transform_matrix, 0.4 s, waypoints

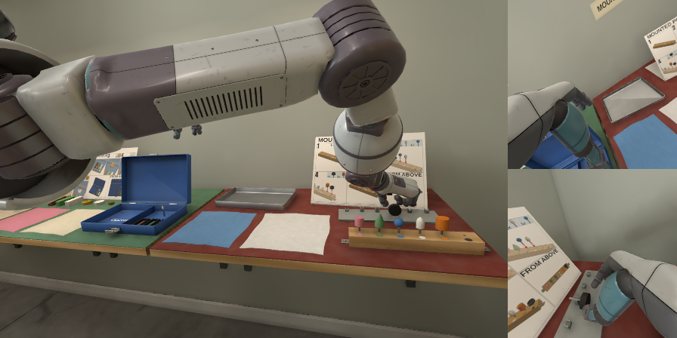R 761 -794 65, 64 2 -76, 4 -100 0, 25, tips 21 27 153, 22 90 155, 9 54 93. L 688 -80 352, 0 0 -100, -100 0 0, 119, tips 22 14 152, 30 -130 154, 6 -130 154. Base. Camera -203 -653 412, 92 33 -21, 32 -94 -9
right matrix: 0.764 0.037 0.644 0.761 0.028 -0.999 0.024 -0.794 0.644 -0.001 -0.765 0.065; gripper: 0.025; thumb: 0.021 0.027 0.153; index: 0.022 0.090 0.155; middle: 0.009 0.054 0.093
left matrix: 0.001 -1.000 -0.001 0.688 -1.000 -0.001 -0.002 -0.080 0.002 0.001 -1.000 0.352; gripper: 0.119; thumb: 0.022 0.014 0.152; index: 0.030 -0.130 0.154; middle: 0.006 -0.130 0.154
base: 0.000 0.000 0.000

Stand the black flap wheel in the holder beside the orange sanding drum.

right matrix: 0.764 0.046 0.644 0.784 0.034 -0.999 0.030 -0.793 0.644 -0.001 -0.765 0.035; thumb: 0.022 0.027 0.153; index: 0.021 0.089 0.155; middle: 0.009 0.055 0.093
left matrix: 0.000 -1.000 -0.001 0.688 -1.000 0.000 0.000 -0.080 0.000 0.001 -1.000 0.353
